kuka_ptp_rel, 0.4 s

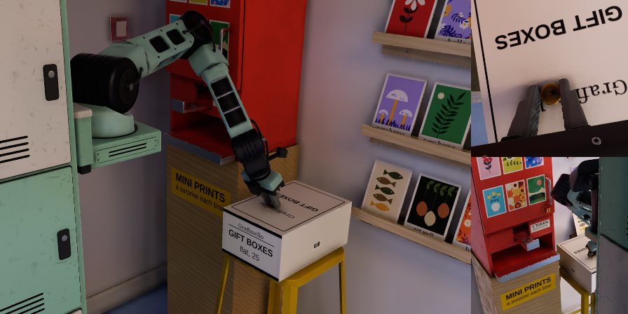R joints -25 77 -42 121 -36 -53 57, 701 -207 805, 51 0 -86, -1 -100 0, 24. Torso joints 774. Camera -378 -1104 1448, 67 66 -34, 71 -71 4

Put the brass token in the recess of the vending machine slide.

PTP_REL {A1 -0.49, A2 -1.80, A3 -0.33, A4 1.07, A5 -1.03, A6 0.63, A7 0.27}
GRIP(19.7)
